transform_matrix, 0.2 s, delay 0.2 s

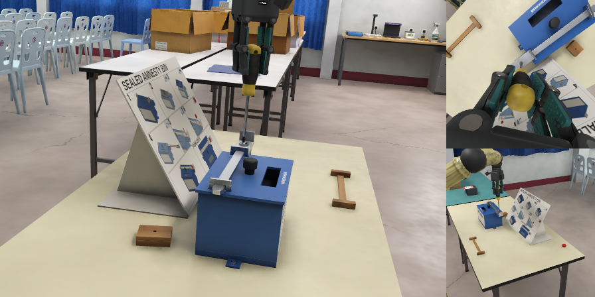R 723 -9 303, 0 0 -100, 82 58 0, 31. Camera 601 936 425, 16 -94 -30, -98 -19 7
matrix: -0.577 0.817 0.002 0.723 0.817 0.577 0.004 -0.009 0.003 0.004 -1.000 0.303; gripper: 0.031

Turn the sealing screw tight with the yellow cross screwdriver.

matrix: 0.254 0.967 -0.010 0.723 0.967 -0.254 0.003 -0.009 0.000 -0.010 -1.000 0.299; gripper: 0.022
